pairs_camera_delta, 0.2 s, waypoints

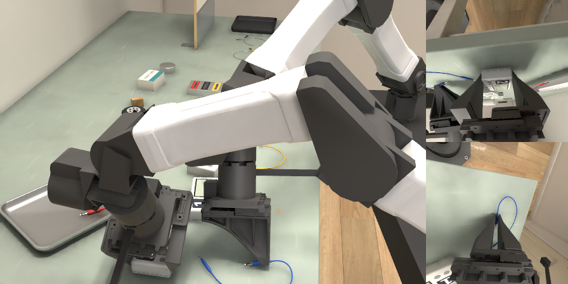R 79 172 742, -1 100 7, -15 7 -99, 6. L -91 180 727, 10 43 90, -98 -11 17, 60. Camera 542, 1 -86 -51

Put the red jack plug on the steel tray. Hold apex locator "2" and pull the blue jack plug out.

R: position x=+1 y=-2 z=-1 rotation rx=-0.1 ry=+0.2 rz=+0.1 grip=-6 | L: position x=+0 y=+0 z=+0 grip=-10
